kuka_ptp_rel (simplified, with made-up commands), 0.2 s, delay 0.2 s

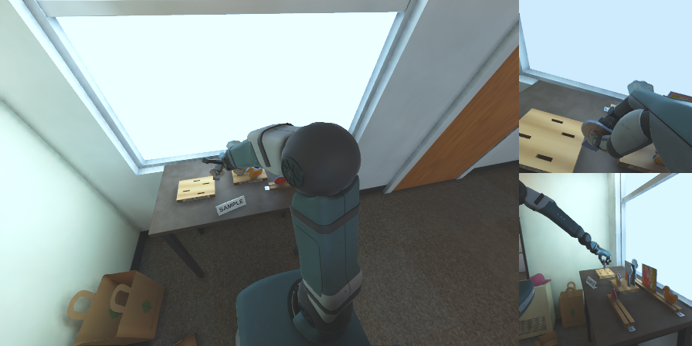R joints -20 15 116 4 40, 582 224 128, 9 44 -89, 98 -19 0, 0, tips 16 38 124, 23 51 125, 6 54 125. Torso joints 470. Camera 19 156 664, 69 -15 -71, -21 -98 0

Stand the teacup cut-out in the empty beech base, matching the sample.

PTP_REL {A1 -3.65, A2 3.81, A3 -4.17, A4 -0.67, A5 3.54}
GRIP(0.0)
SET_thumb({thumb_x -1.1, thumb_y -0.8, thumb_z 0.1})
SET_index({index_x -0.4, index_y -1.1, index_z 0.1})
SET_middle({middle_x 0.2, middle_y 1.4, middle_z 0.7})
